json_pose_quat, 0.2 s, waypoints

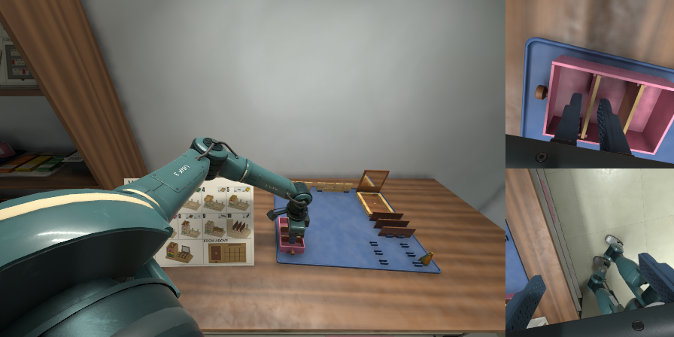R 370 -278 420, -1 -1 -100, -76 -65 1, 110. L 509 216 38, 0 0 -100, 81 59 0, 20. Base. Head 40 34. Camera 97 57 625, 63 53 -56, 64 -77 0
{"right": {"position": [0.370, -0.278, 0.420], "rotation": [0.004, 0.907, -0.421, -0.001], "gripper": 0.110}, "left": {"position": [0.509, 0.216, 0.038], "rotation": [0.000, -0.454, -0.891, 0.000], "gripper": 0.020}, "base": [0.000, 0.000, 0.000], "head": [0.699, 0.593]}

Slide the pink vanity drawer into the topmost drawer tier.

{"left": {"position": [0.509, 0.216, 0.054]}}
